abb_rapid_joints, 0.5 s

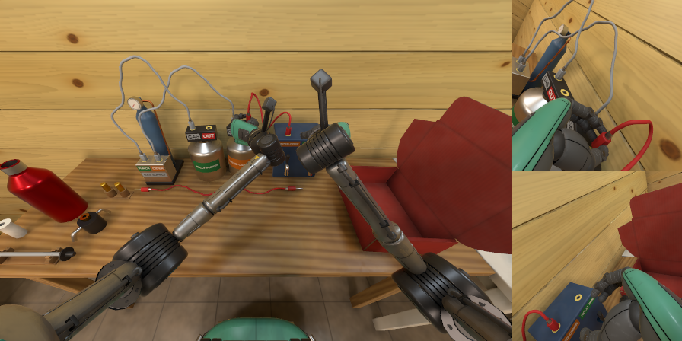R joints 37 23 -35 130 -20 -107 119, 528 -158 280, 82 22 -54, 26 -97 0, 46, tips 15 16 124, 24 77 125, 6 78 125, -10 40 66, -22 39 60. L joints 48 -1 -47 81 -45 -81 150, 673 26 245, 96 -19 -22, -19 -98 -1, 12, tips 16 -34 124, 25 -61 125, 5 -61 125, -10 -43 56, -22 -42 51. Torso joints 267. Base. Head 0 38. Camera 129 0 525, 72 0 -69, 0 -100 0
T_ROB_R: MoveAbsJ [36.9,22.9,-35.4,129.6,-20.3,-107.3,119.2], vmax, fine, tool0;
T_ROB_R: g_MoveTo 46.0;
T_ROB_R: Set_thumb [15.5,16.4,124.3];
T_ROB_R: Set_index [23.8,77.0,125.2];
T_ROB_R: Set_middle [6.5,77.8,125.0];
T_ROB_R: Set_ring [-10.1,40.4,65.9];
T_ROB_R: Set_little [-21.6,38.8,59.8];
T_ROB_L: MoveAbsJ [47.9,-1.1,-46.7,80.7,-45.4,-81.2,149.7], vmax, fine, tool0;
T_ROB_L: g_MoveTo 12.2;
T_ROB_L: Set_thumb [15.6,-33.5,123.9];
T_ROB_L: Set_index [24.8,-60.8,125.2];
T_ROB_L: Set_middle [5.1,-60.7,124.6];
T_ROB_L: Set_ring [-9.9,-43.2,55.8];
T_ROB_L: Set_little [-21.7,-42.2,51.1];
Set_torso [266.7];
Set_base [0.0,0.0,0.0];
Set_head [0.0,38.0];

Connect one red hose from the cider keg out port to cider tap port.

T_ROB_R: MoveAbsJ [37.0,22.8,-35.3,129.4,-20.2,-107.2,119.1], vmax, fine, tool0;
T_ROB_R: g_MoveTo 45.5;
T_ROB_R: Set_thumb [15.3,16.5,124.3];
T_ROB_R: Set_index [24.5,76.7,125.1];
T_ROB_R: Set_middle [6.5,78.0,124.9];
T_ROB_R: Set_ring [-10.2,40.4,65.7];
T_ROB_R: Set_little [-21.4,38.8,59.9];
T_ROB_L: MoveAbsJ [47.3,-1.0,-47.1,79.5,-45.7,-80.5,151.0], vmax, fine, tool0;
T_ROB_L: g_MoveTo 0.0;
T_ROB_L: Set_thumb [18.1,-64.3,109.9];
T_ROB_L: Set_index [21.3,-44.0,118.3];
T_ROB_L: Set_middle [4.9,-46.3,117.8];
T_ROB_L: Set_ring [-10.2,-42.6,55.8];
T_ROB_L: Set_little [-21.0,-41.4,50.9];
Set_base [0.0,-0.1,0.0];
Set_head [0.1,38.0];
